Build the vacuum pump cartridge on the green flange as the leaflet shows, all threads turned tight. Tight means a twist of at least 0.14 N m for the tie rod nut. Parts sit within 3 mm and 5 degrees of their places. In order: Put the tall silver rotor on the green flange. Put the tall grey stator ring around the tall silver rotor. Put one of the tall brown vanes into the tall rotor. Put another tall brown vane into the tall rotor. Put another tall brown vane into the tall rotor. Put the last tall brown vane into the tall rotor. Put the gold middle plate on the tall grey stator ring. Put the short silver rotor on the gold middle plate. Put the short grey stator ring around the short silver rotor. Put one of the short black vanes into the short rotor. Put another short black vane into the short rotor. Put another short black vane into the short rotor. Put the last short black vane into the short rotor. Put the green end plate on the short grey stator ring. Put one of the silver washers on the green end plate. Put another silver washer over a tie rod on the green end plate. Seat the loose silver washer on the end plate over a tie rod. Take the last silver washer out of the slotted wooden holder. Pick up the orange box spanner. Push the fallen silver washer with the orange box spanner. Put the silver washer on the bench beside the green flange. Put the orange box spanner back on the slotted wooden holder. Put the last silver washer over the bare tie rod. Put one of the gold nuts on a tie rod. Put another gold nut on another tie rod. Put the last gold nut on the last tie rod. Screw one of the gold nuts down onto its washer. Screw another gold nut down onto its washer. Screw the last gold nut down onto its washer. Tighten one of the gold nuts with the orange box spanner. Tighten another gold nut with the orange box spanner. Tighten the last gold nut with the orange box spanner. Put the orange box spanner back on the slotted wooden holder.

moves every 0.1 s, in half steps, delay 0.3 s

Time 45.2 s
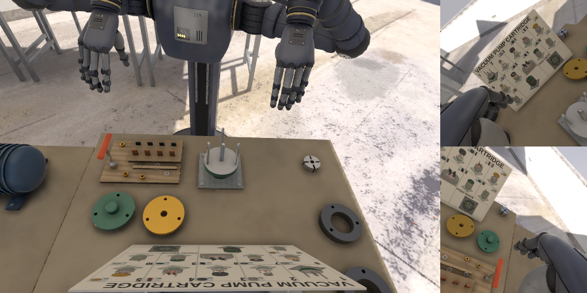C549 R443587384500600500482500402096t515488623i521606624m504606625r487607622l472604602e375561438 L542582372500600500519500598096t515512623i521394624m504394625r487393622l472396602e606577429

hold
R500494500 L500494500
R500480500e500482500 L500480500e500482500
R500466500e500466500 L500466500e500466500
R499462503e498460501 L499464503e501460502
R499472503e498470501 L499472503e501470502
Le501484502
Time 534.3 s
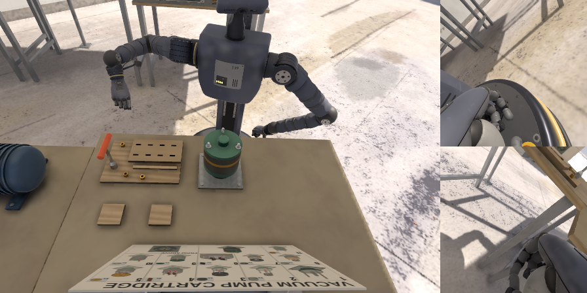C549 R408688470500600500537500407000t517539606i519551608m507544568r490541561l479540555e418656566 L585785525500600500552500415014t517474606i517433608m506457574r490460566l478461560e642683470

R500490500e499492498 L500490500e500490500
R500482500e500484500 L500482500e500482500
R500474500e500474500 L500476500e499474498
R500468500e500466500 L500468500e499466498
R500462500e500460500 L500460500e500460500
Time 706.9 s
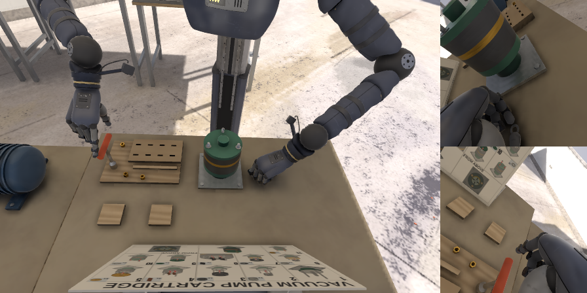C549 R428626365498600503500503400070t515488623i515603625m506544574r490540566l478539559e381564452 L548664364500600500598500519003t517467607i518441608m506457574r490460566l479461560e631582407

Lt501497497m500500497r500500497l501500497
Lt501496498i501504499
L503502501m500500497r500500497l501500497
L501498502m500500497r500500497l500500498
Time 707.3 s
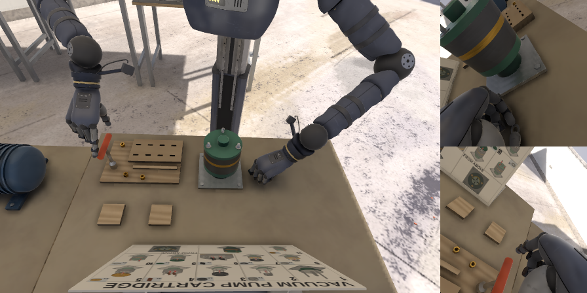C549 R428626365498600503500503400070t515488623i515603625m506544574r490540566l478539559e381564452 L548664364500600500598500519003t518467606i519441607m506457573r490460565l479461558e631582407

L501494502i500504498m500500497l500500498
L501488502m500500497r500500497l500500498
L502484499
L502482499t499498498m500500497r500499498l500499499
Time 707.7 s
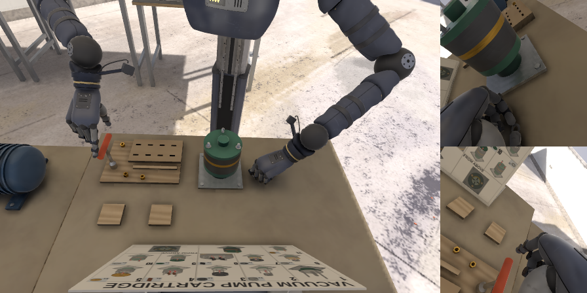C549 R428626365498600503500503400070t515488623i515603625m506544574r490540566l478539559e381564452 L548664364501600500598499519003t518467607i519442608m506457569r490460561l479461555e631582407

L498486501t499498499i500503499m500499499
Lr499499500
L500500500m500500501r499499501l500500501
Lm500500501
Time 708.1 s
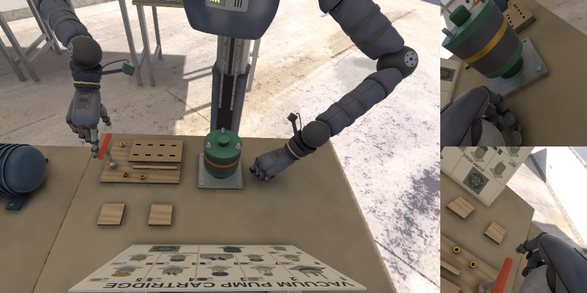C549 R428626365498600503500503400070t515488623i515603624m506544574r490540566l478539559e381564452 L548660364501600500598499519003t518467607i518441608m507456566r490459559l479460553e632580407

hold
hold
hold
hold
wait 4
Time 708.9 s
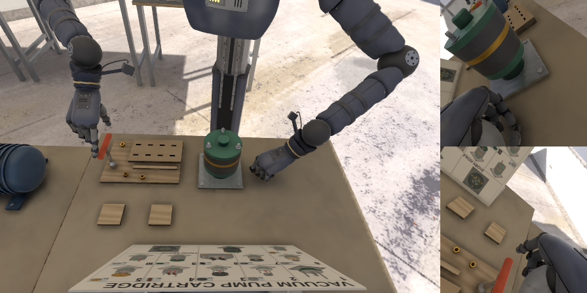C549 R428626365498600503500503400070t515488623i515603624m506544574r490540566l478539559e381564452 L548660364501600500598499519003t517467607i518441608m507456567r490459560l478460554e632580407

L500486500500502500500
L500470500500504500500
L500456500500508500500
L497448502500512500500
L492436503501518502500
L491426504501520502500
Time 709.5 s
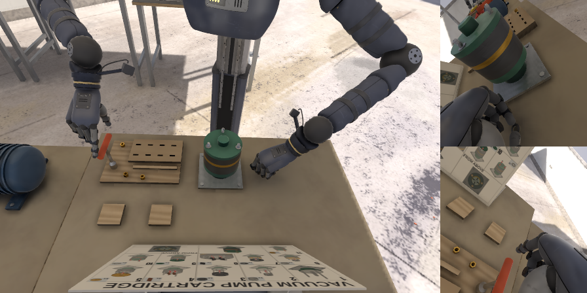C549 R428626365498600503500503400070t515488623i515604624m506544574r490540566l478539559e381564452 L548653364501600500599499514003t517467607i518441608m507456567r490459560l478460554e633577406

L483424507500522500500
L475426510500526500500
L466430514501524502500
L456436518500520500500
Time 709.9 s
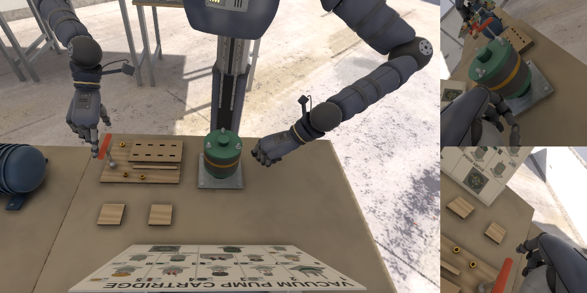C549 R428626365498600503500503400070t515488623i515604624m506544574r490540566l478539559e381564452 L546639365500600500600500501003t517467607i518441608m507456567r490459560l478460554e635572403

L444448521502520499500
L435458525503520501500
L429470527501520502500
L427480528500518500500e444526456
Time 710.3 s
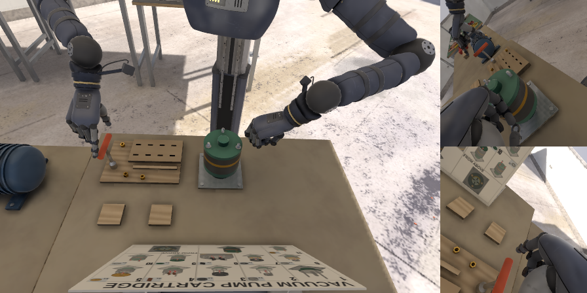C549 R429626365498600503500503400070t515488623i515604624m506544574r490540566l478539559e381564452 L536625369500600500599500484003t517467607i518441608m507456567r490459560l478460554e630573397

L430484528500516500500
L435486525500516500500
L449498520501516502500
L464512515501514502500
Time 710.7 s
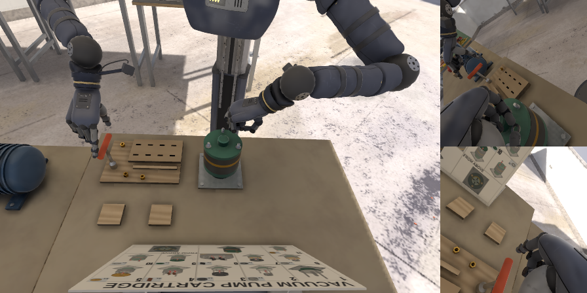C549 R428626365498600503500503400070t515488623i515604624m506544574r490540566l478539559e382563452 L521620375500600500595500470003t517467607i518441608m507456567r490459560l478460554e618579387

L481522508498510501500
L495524503
L501516502
hold
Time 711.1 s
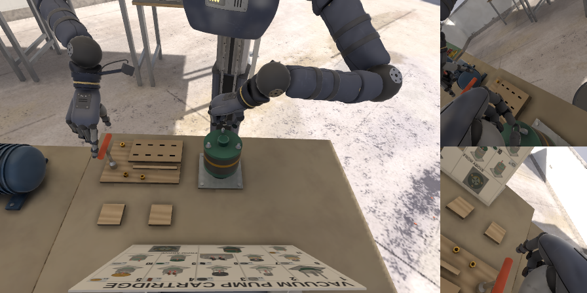C549 R428626365498600503500503400070t515488623i515604624m506544574r490540566l478539559e382563452 L512622378500600500592500460003t517467607i518441608m507456567r490459560l478460554e609583383

hold
hold
hold
hold
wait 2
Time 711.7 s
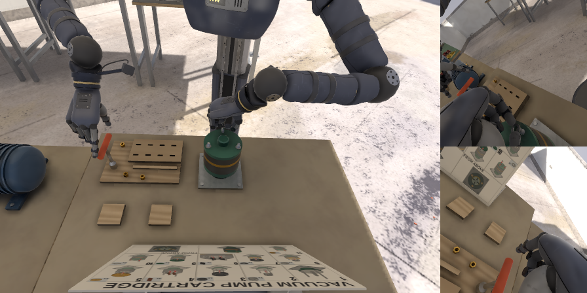C549 R428626365498600503500503400070t515488623i515604624m506544574r490540566l478539559e382563452 L512624378499600500592501460003t517467607i518441608m507456567r490459560l478460554e609584384

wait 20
L498502501
L498504501
L500504500
L500504500
hold
hold
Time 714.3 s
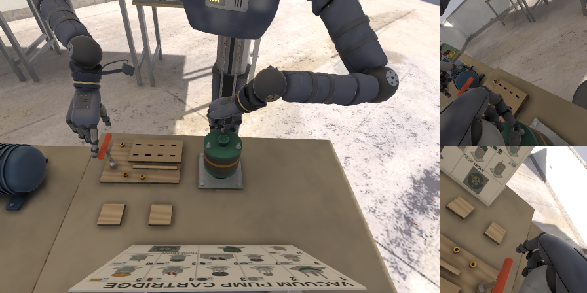C549 R428626365498600503500503400070t515488623i515604624m506544574r490540566l478539559e382563452 L512624378499600500592501460003t517467607i518441608m507456567r490459560l478460554e609584384

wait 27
L502502499
hold
L501502502
hold
L500502500
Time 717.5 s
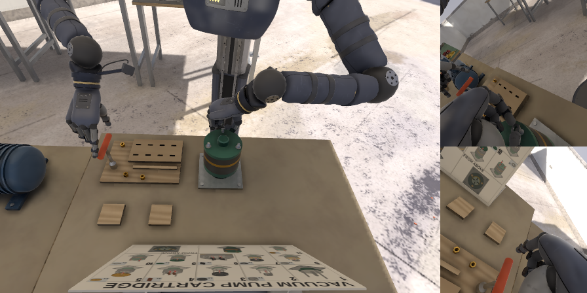C549 R428626365498600503500503400070t515488623i515604624m506544574r490540566l478539559e382563452 L512625378499600500592501460003t517467607i518441608m507456567r490459560l478460554e609585384

L500502500
L500502500
hold
hold
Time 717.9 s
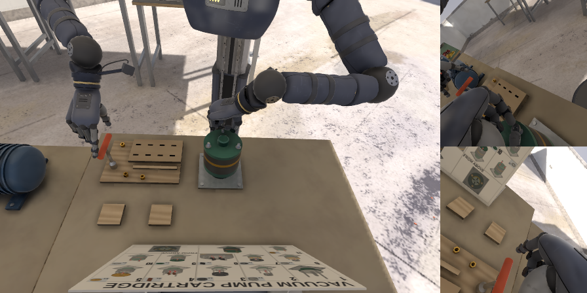C549 R428626365498600503500503400070t515488623i515604624m506544574r490540566l478539559e382563452 L512626378499600500592501460003t517467607i518441608m507456567r490459560l478460554e609585385

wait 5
L500502500
hold
L500504500
L500504500
L501506502
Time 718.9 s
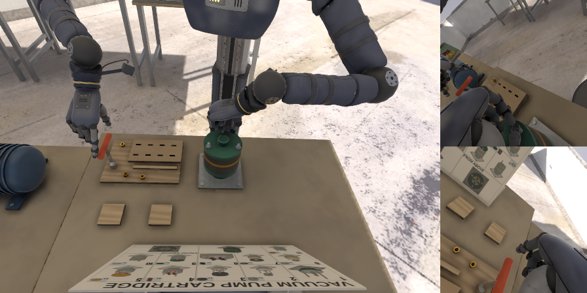C549 R428626365498600503500503400070t515488623i515604624m506544574r490540566l478539559e382563452 L512626378499600500592501460003t517467607i518441608m507456567r490459560l478460554e609585385

L501508502
L500508500
L500506500
L500506500
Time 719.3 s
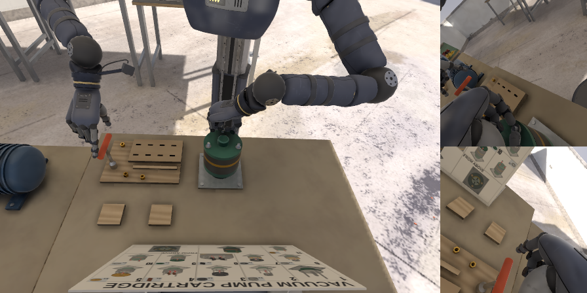C549 R428626365498600503500503400070t515488623i515604624m506544574r490540566l478539559e382563452 L512627378499600500592501460003t517467607i518441608m507456567r490459560l478460554e609585385

L500506500
hold
hold
hold
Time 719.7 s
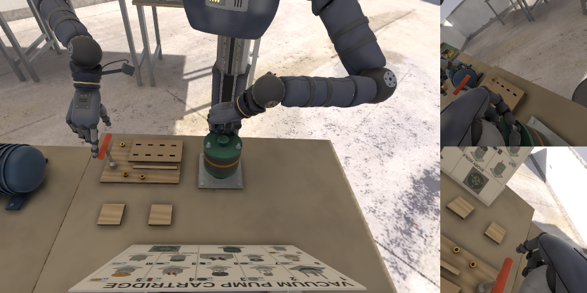C549 R428626365498600503500503400070t515488623i515604624m506544574r490540566l478539559e382563452 L512629378499600500592501460003t517467607i518441608m507456567r490459560l478460554e609586385

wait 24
R502496499500496500500t500504501i500498500 Lt500499500i501503498m500500501r500500501
R504492499500494500500t500516502i500490501 Li500501499
R504488499500492500500t500517502i500488501 L500496500t500501500i500499500m500500499r500500499
R503488498499490498500t500514501i500491500 L500492500t500502499i500498500m500500499r500500499
R508494497499488498500t500511500i500491500 L500486500t500503499i499496500
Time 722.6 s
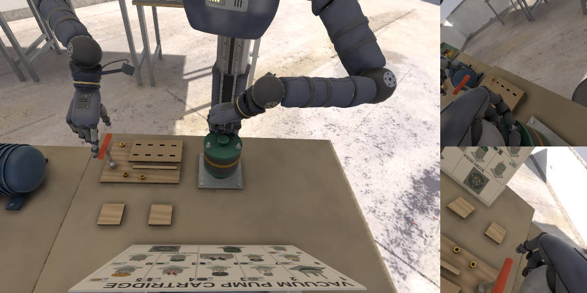C549 R429626365498600503502503400067t515490623i515601625m506544574r490540566l478539559e381563452 L512629378499600500592501460003t517467607i518442608m507456568r490459560l478460554e609586385

R514500495500486500500t500510500i500490500 L500482500t500507500i499491500m500500503r500500502l500500502
R520504494500486500500t500511500i500491500e501498487 L500472500t500505501m500500505r500502503
R522506493497484499500t500509499i500491499 L504466499t500503500m500500506r500502503
R523508491497482499500t500508499i500489499 L519470492500492500500i500499500r500501503l500500502
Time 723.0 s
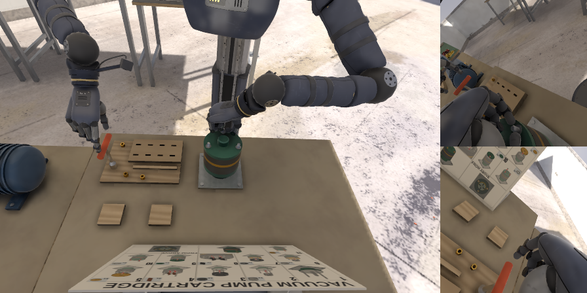C549 R430624365498600503510503401041t515509625i515587626m506544574r490540566l478539559e381562452 L512627378499600500592501460007t517470606i518439608m507456567r490459560l478460554e609585385

R526510492499482498500t500509500i500488500 L534476486500482500500
R528510491499482498500t500509500i500489500 L550474478501472502500m500500501r500500502
R531512489500480500500t500499500i500498500 L566468472501466502500r500500502l501500501
R531514489500478500500t500506498i501492498m500500499r500500499l500500499 L578462466502460499500l501500501
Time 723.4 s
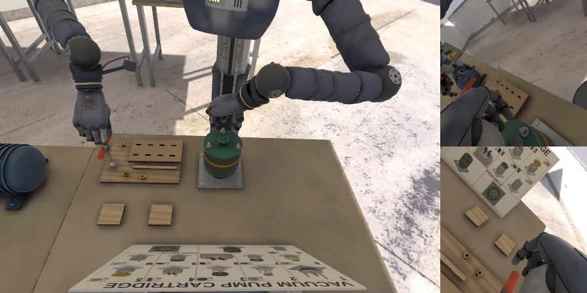C549 R435626363498600501522502403023t515521624i515574625m506544574r490540566l478539559e382563449 L515620377499600500593501464015t517474606i517432608m507456573r490461564l478460557e614581385

R531516489499478498500t500501500i500499500m500499500r499500500l501500500 L588456462502454499500r500499501
R528518491497478499500t501506499i501494499m500500499r500500499 L591454460500450500500l500501501
R526520492497478499500t501510498i501490498m500500497r500500497l500500498 L593454459500450500500
R524520493499478498500t500500501i500500501m500500501r500500501l500500501 L596452459500450500500
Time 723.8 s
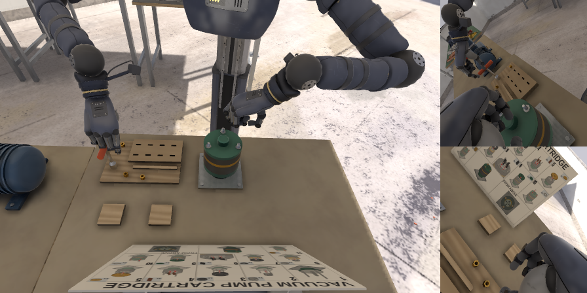C549 R442629361498600501537501407012t515527624i515565625m506544574r490540565l478539559e384566444 L530613370499600500600501491015t517474606i517432608m507456574r490460566l479460559e630570394

R523522491499478498500t500500501i499500500m500500501r500500501l500500501 L595452458499450498500
R519524492499480498500t499496501i499506501m500500502r500500502 L593454459500452500500l501500500
R514524495499482498500 L593454459500452500500
R512524497499480498500 L590454461502452499500
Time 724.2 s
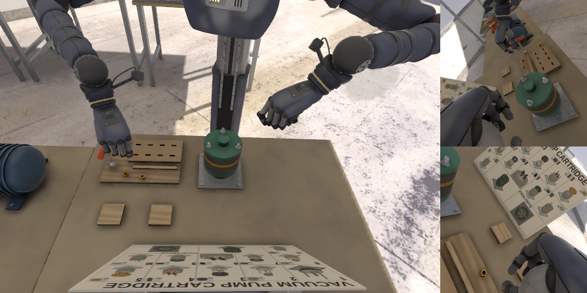C549 R448634358499600499555500416007t515531624i516561625m506543574r490540565l479539559e386568440 L553601360499600500594501534015t517474606i517432608m507456574r490460566l478461559e644550409

R512524497499480498500 L582458464502456499500
R508524497499482498500 L572464468499462498500
R508522497499484498500 L560472474499470498500e502464532
R506520498499486498500 L543480481500478500500e502482521
